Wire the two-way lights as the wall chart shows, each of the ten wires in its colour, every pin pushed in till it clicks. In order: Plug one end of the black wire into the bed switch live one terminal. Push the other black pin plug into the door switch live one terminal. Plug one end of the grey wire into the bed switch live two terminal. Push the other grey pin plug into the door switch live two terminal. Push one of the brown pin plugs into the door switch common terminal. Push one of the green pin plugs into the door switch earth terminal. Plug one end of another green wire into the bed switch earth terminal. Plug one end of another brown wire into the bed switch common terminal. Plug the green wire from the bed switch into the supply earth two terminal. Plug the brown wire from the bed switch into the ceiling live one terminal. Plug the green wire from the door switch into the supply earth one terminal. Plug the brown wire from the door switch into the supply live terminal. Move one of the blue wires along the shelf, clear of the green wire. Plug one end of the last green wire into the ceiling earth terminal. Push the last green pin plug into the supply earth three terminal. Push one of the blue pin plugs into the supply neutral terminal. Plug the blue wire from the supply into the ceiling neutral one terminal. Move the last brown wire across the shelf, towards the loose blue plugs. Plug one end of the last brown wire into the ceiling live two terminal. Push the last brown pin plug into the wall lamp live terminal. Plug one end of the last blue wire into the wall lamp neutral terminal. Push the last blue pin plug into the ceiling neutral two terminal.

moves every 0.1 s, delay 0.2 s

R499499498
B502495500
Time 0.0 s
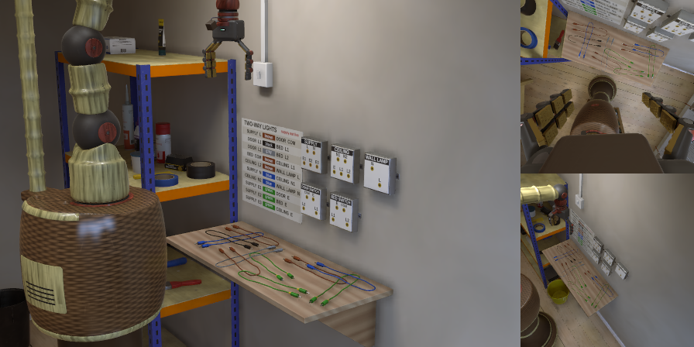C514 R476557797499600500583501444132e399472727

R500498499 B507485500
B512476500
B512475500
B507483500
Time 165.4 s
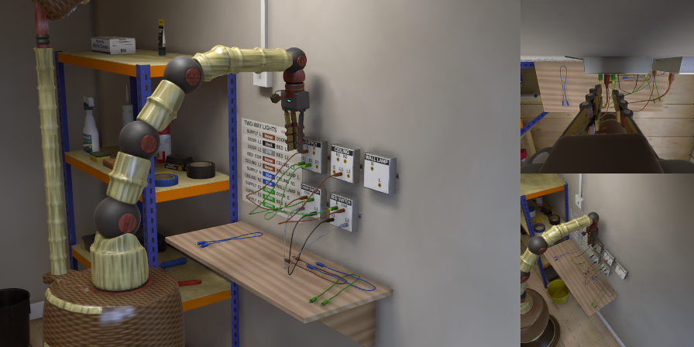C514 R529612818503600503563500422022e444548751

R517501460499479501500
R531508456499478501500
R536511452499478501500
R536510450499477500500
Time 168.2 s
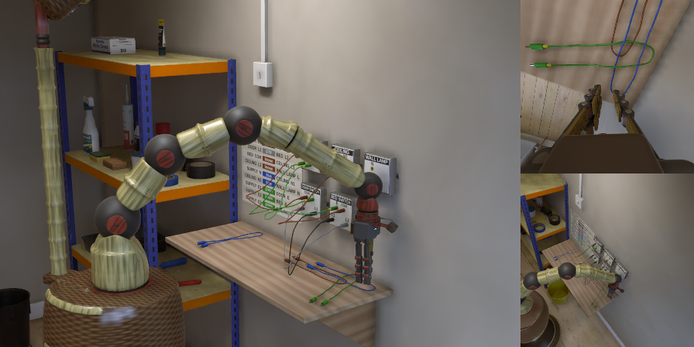C514 R579699746500600500551500586025e486580730

hold
hold
hold
hold
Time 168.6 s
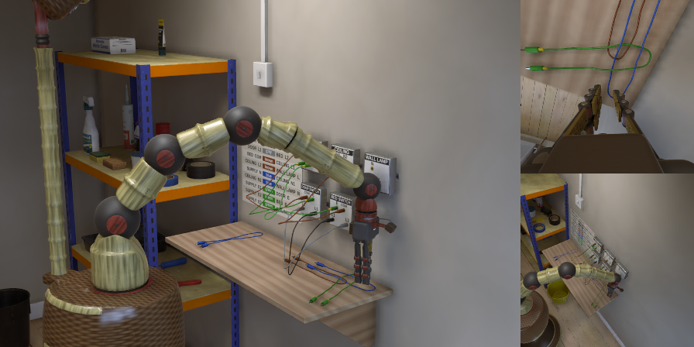C514 R579700748500600500552500586025e487581732

R498497500
R498496499
R498497499
hold
hold
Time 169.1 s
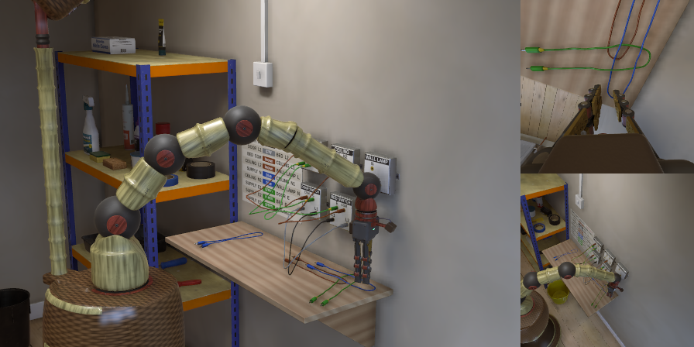C514 R579699748500600500552500586025e486580732

hold
R499502500500500500491
R499507499
R500514499
R501517499
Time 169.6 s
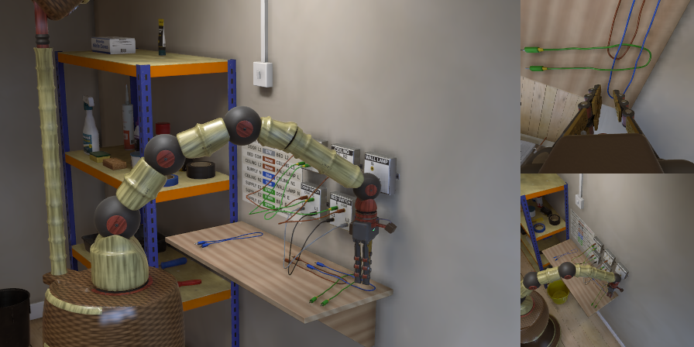C514 R579701748500600500552500586025e487581732

R500515500
R499508500
R499501500
R498501499500500499485
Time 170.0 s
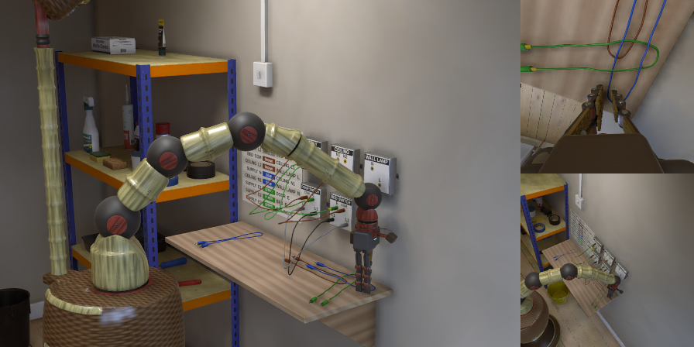C514 R579707748499600500552500586016e489585732

Re506502501
hold
R499500501
hold
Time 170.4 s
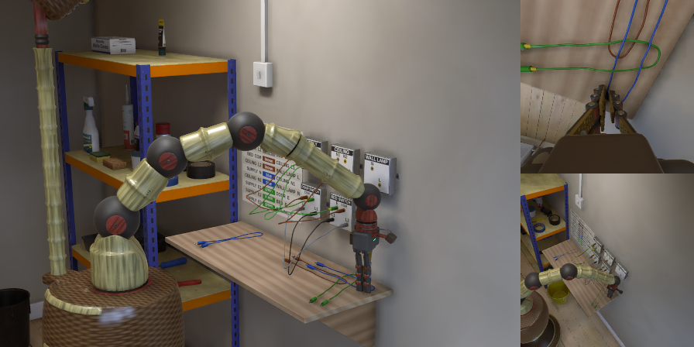C514 R579708747500600500552500586004e489585732

hold
hold
hold
hold
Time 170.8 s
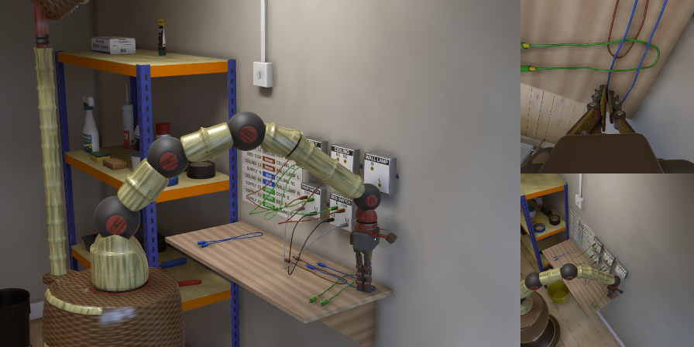C514 R579708747500600500552500586003e489585732

hold
R497493500
R496484498
R494468494500499500500
R491456489500498500500
R489450486500497500500
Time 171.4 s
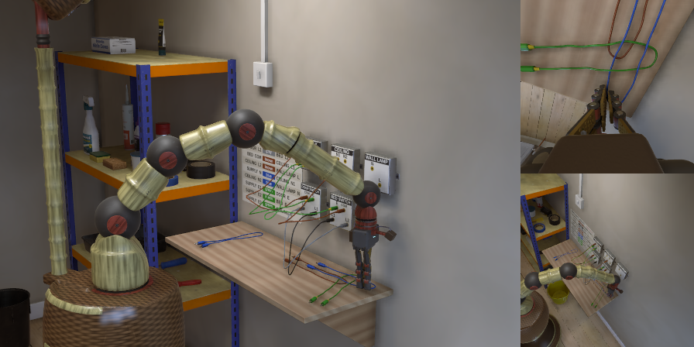C514 R579704747500600500551500586003e488583732

R488449485500497501500
R490448487500497501500
R491448490500497501500
R493449493500497501500
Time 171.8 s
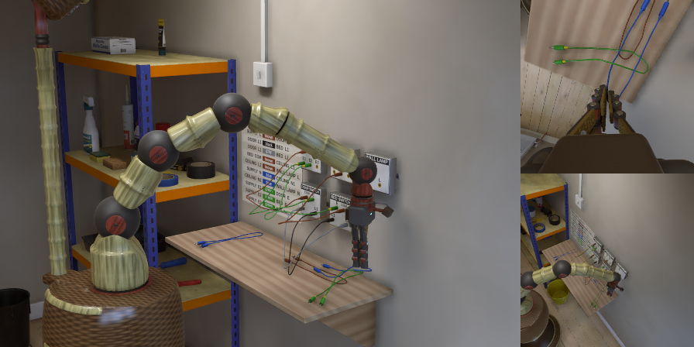C514 R575684741501600500548499588003e480571728

R494449496499497501500
R495449497499496501500
R495448498500496500500
R495449497500497500500
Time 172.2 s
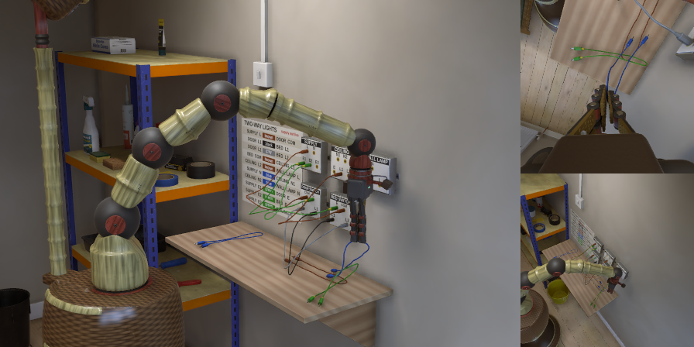C514 R572663739500600500544500590003e473563726

R495449497500497500500
R495450497500497501500
R495449498500497501500
R495451498500497500500
